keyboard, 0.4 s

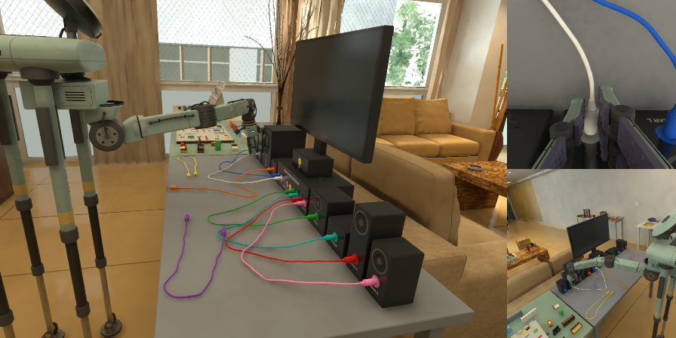R 16 431 1578, 17 98 4, -23 0 97, 13. Base. Camera 487, 1 32 95, 100 -4 0

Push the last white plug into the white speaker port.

> w1 x13
